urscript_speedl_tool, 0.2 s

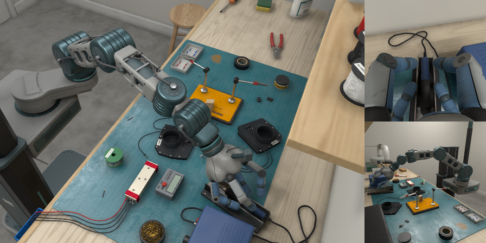R 197 769 395, 59 67 -46, -81 52 -27, 53, tips 0 -33 158, 33 0 157, 0 39 155, -38 0 156. Camera 1747, 3 76 64, 100 -3 0

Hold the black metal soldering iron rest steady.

speedl(in_tool([0.031, -0.028, -0.065, 0.00, 0.00, 0.00]), a=5)
rq_move(180)
set_thumb([0.000, 0.000, 0.000])
set_index([0.000, 0.000, 0.000])
set_middle([0.000, -0.026, 0.011])
set_ring([0.005, 0.000, 0.001])
